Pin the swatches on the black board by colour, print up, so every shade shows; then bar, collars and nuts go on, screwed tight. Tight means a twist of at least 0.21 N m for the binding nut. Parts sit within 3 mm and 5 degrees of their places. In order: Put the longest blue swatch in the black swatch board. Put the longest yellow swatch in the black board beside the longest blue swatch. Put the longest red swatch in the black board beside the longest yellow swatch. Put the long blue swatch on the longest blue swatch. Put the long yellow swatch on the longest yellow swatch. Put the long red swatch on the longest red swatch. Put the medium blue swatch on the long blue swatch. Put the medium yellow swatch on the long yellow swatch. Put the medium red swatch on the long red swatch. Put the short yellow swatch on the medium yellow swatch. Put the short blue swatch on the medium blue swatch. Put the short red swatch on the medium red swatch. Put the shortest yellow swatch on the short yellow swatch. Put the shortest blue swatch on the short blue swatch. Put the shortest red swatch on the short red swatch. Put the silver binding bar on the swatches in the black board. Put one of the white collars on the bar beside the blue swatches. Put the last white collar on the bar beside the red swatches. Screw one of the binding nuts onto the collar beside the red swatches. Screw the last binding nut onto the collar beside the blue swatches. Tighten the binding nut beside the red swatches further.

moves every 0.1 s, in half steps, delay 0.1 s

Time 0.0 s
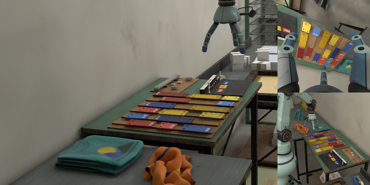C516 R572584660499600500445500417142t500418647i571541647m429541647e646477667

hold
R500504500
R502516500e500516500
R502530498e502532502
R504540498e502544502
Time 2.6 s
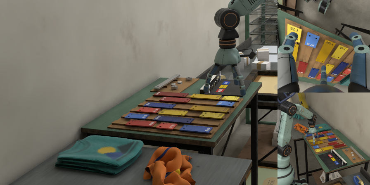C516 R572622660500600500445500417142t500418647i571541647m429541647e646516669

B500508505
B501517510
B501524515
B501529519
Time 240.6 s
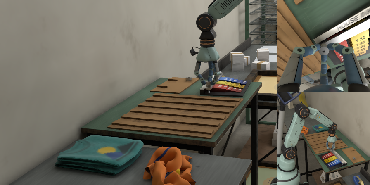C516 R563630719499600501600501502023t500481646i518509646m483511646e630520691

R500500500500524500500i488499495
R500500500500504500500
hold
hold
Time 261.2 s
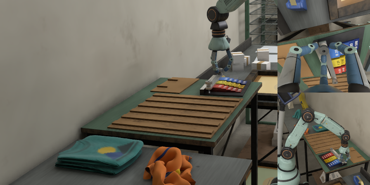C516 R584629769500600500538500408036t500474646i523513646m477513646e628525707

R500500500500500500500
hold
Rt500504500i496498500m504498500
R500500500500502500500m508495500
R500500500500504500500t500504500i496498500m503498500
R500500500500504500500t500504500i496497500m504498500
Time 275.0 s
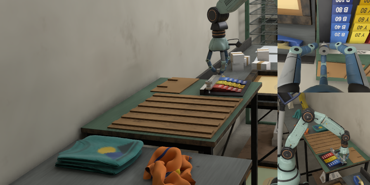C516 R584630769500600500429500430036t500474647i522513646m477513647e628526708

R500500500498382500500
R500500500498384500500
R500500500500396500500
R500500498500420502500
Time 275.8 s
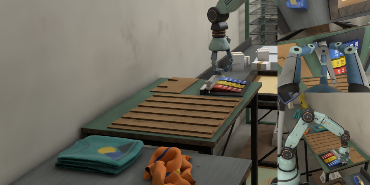C516 R584630769500600500539500408036t500474647i522513646m477513647e628525707

R500500500500502500500t500505500i496497500m504498500
R500500500500504500500
R500500502500506500500t500505500i496497500m504498500
R500500502500506500500t500505500i496498500m505498500
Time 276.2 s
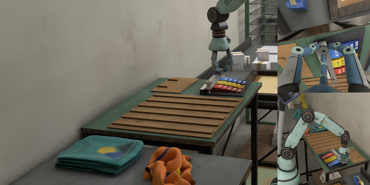C516 R584630769500600500537500407029t500478647i519511647m480511647e628525707

R500500500500514500500t500503500i498499500m501500500
R500500500500528500500t500503498i496498498m505497498
R500500500500552500500t500506497i492496496m508495496
R500500500500578500500
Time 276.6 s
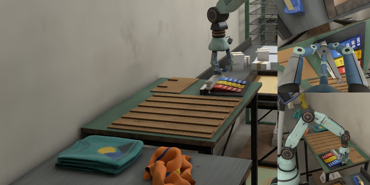C516 R584630769500600500520500402025t500480647i518510647m482511647e628526707

R500500500502596500500
R500500500502610500500t500507497i491496496m508495496
R500500500500616500500i490495495m509494496
R500500500500618500500t500508497i489495495
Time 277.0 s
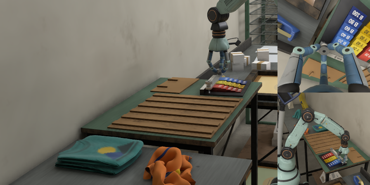C516 R584630769500600501447501415024t500480646i518510646m483510646e628525707

R500498500500618500500
R500498500500618500500
R500500500500618500500t500508496
R498500500500618498500
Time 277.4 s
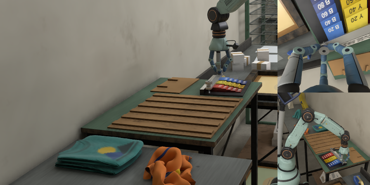C516 R584630769500600500401500488024t500480647i518509646m483510646e628525707

R498500500500618498500
R500500500502616500500
R500498500502616500500
R500498502502620500500
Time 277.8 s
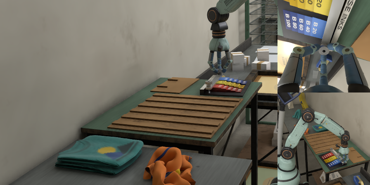C516 R584630769500600501428500570024t500480646i518509646m483510646e628526707

R498500502500620500500
R500500500500618500500
R500500502502618500500
R500500502502618500500
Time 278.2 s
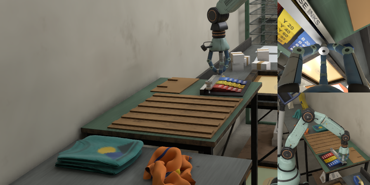C516 R584630769500600500511500599024t500480646i518509646m483509646e628526708

R500498502502616500500
R500500502500618500500
R500500502500620500500
R500498502502618500500
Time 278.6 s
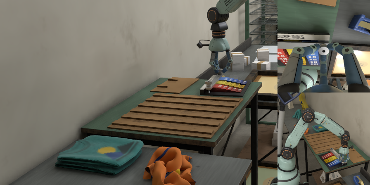C516 R584630769500600500584500554024t500480646i517509646m482509646e628526708

R500500502502618498500
R500500500502618500500
R500500500502618500500
R502500500500610500500
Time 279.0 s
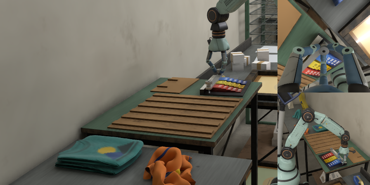C516 R584630769500600501595500468024t500480646i517510646m482509646e628526707

R500500500500566500500
R500498500500524500500
Rt500507497i492496496m508496496
Rt500505498i494497497m506497497
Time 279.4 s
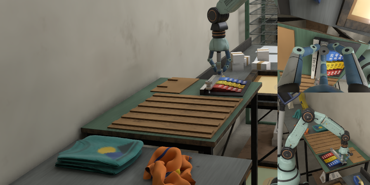C516 R584630769500600500573500432024t500480646i517510646m482509646e628526708

hold
Rt500504499i494497498m505498498
R502500500500498500500t500502499i498499499m502499499
R502500500500492500500t500499500i501500500m499500500
R500500500500472500500t500497500i503501500m498501500
R500500500500448500500t500496500i504502500m497502500
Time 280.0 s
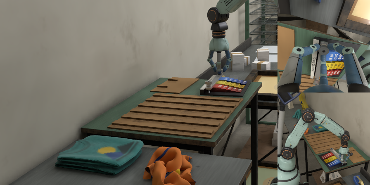C516 R584630769500600500575500434026t500479646i518510646m481509646e628526708

R500500500500418500500
R500500500500396500500
R500500500500386500500t500499500i501501500m499502500
R500500500498382500500t500499500
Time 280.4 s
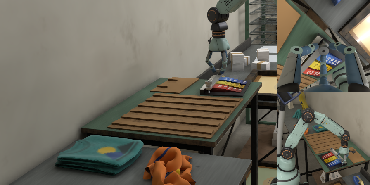C516 R584630769500600501599500486033t500475646i522512646m478511646e628526707

R500500500498382500500
R500502502500384500500t500499500
R500502500500382500500
R500500500498382500500
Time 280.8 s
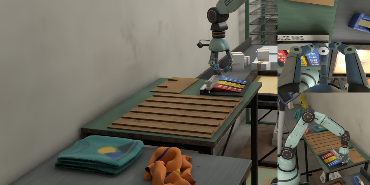C516 R584631769500600501573499569035t500474646i522512646m478513647e628526708

R500500500498384500500
R500500500498384500500
R500500500498382500500
R500500500498382500500
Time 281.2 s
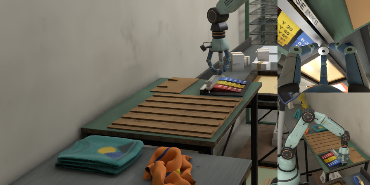C516 R584631769500600500492500600035t500474646i522512646m478513647e628526708

R500502500500384500500
R500502500500382502500
R500500500498382500500
R500500500498384500500
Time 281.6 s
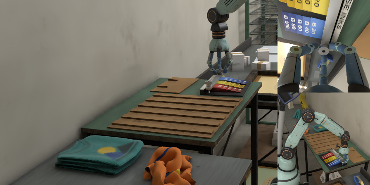C516 R584631769500600501417500555035t500474646i522512646m478513647e628526708

R500500500498382500500
R500500500500382500500
R500500500500384500500
R500500500500382500500
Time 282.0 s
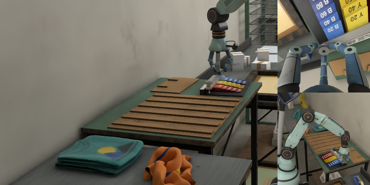C516 R584631769500600500405500470035t500474646i522512646m478513647e628526708

R500500500498382500500
R500500500498384500500
R500502500500384502500
R500502500500384502500
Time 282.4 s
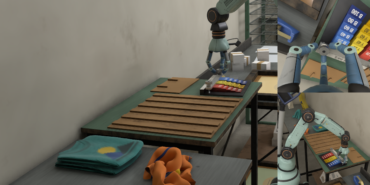C516 R584631769500600500464500407035t500474646i522512646m478513647e628526708

R500500500500406500500
R500500500500434500500
R500500500500464500500
hold
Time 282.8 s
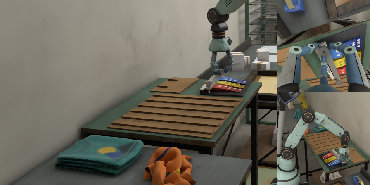C516 R584631769500600500534500406035t500474646i522512646m478513647e628526708

hold
R500500500500502500500t500504500i496498500m504498500
R500500500500504500500t500505500i497499500m503498500
R500500500500504500500t500507497i491495496m510494496
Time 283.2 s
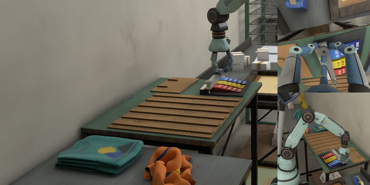C516 R584631769500600500538500407034t500475646i522512646m478512647e628526708

R500500500500506500500t500504500i497498500m504498500
R500500500500518500500t500503501i501501501m499500501
R500500500500534500500t500505498i491495496m509495496
R500500500500560500500t500515492i478488487m522486486
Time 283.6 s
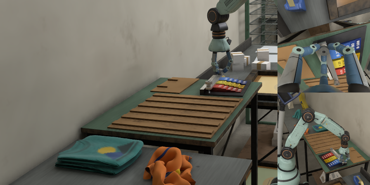C516 R584631769500600500531500405027t500480646i519511647m481511647e628526708

R500500500500582500500t500517490i476487485m525485484
R500500500500596500500t500517491
R500498500502606498500t500519489i475486483m525483482
R502498500502608498500t500522487i472484480m527481479
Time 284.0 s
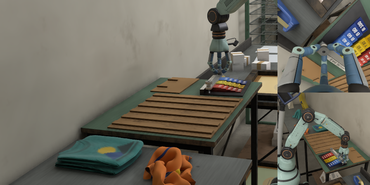C516 R584631769500600500473500404022t500481645i517510645m484511645e628526708

R502498500500610500500t500523487i471483479m528480478
R500498500500612500500
R500498500500608500500
R500498500502610500500
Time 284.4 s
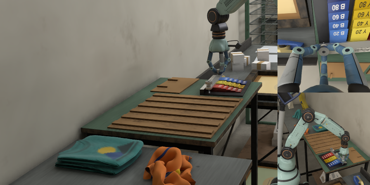C516 R584631769500600500411500455022t500481645i516510645m484511645e628526708

R500498500502612500500
R500498500500610500500
R500498500500608500500
R500498500500610500500
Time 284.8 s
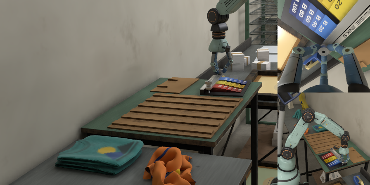C516 R584631769500600500407500536022t500481645i516510645m484511645e628526708

R500498500500612500500
R500498500502610500500
R500498500502610500500
R500498500500600500500
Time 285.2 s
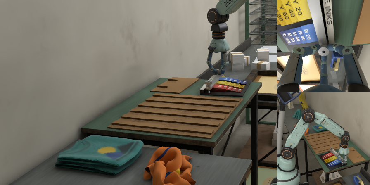C516 R584631769500600501465500594022t500481645i516509645m484511645e628526708

R500498500500594500500t500523486m527479478
R500498500500584500500
R500498500500574500500
R500498500500570500500i470486479
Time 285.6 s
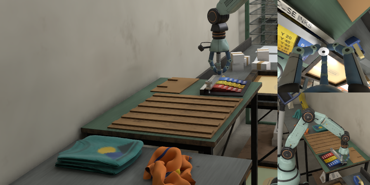C516 R584631769500600500534500594022t500481645i517508645m485511645e628526708

R498498500502570500500m524477479
R498498500502570498500
R498498500500566498500i468489479m523475479
R498498502500550500500
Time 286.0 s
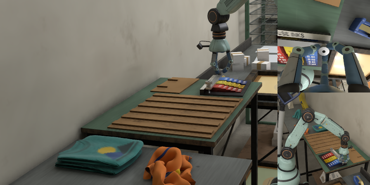C516 R584631769500600500577500564022t500481645i519506645m486512645e628526708

R498498504502534502500i465492479m524481481
R500500500500500500500
hold
hold
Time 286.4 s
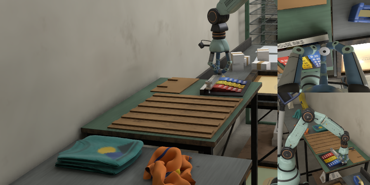C516 R584631768500600500589500546021t500482645i520505645m485507644e628526708

Ri464492478m525482481
hold
hold
R502500502500506500500
R502500502500514500500t501523487i464493478m525483481
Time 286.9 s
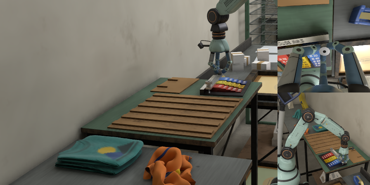C516 R584631768500600500588500548021t500482644i520506645m484507644e628526708

R502500500500514500500
hold
R502500502t501523487i463495478
hold
hold
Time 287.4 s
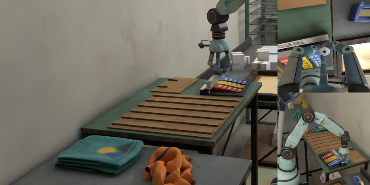C516 R584631768500600500590500543021t500482644i520506645m484508645e628526708

R502500500500506500500
R502500500500512500500
R502500502500516500500t501522487i462496477m525481481
R504500500500518500500
